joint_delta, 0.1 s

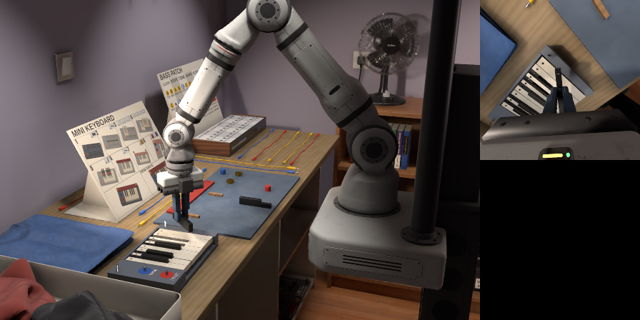R joints -13 34 116 0 30 -126, 522 103 96, 0 0 -100, -66 -75 0, 10. Torso joints 518. Base. Camera -66 1389 718, 30 -90 -32, -95 -32 0

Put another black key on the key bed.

R478515468501517340490 B500500500
